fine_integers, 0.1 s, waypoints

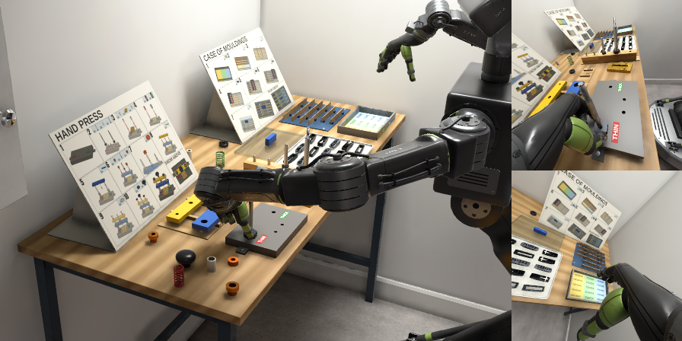R 341 -418 232, 1 0 -100, 94 -35 0, 96, tips 15 -12 123, 21 106 124, 4 106 125, -13 107 122, -28 104 102. L 466 327 37, -32 -22 -92, -54 84 -1, 10, tips 16 -29 124, 15 -65 126, 7 -44 67, -10 -40 59, -21 -40 53. Base. Camera -113 1522 828, 39 -81 -43, -90 -44 2
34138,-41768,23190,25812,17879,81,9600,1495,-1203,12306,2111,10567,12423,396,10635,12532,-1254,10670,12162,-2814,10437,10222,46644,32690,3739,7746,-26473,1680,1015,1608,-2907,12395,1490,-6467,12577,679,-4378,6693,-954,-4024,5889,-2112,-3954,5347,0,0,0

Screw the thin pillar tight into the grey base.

34119,-41719,23223,25746,17979,105,9600,1492,-1200,12307,2112,10562,12425,393,10631,12533,-1256,10666,12164,-2816,10434,10224,46760,32529,3639,3509,-27237,846,0,2027,-6751,10543,2396,-2277,10298,682,-4382,6283,-1055,-4179,5600,-2112,-4054,5147,-2,0,-1
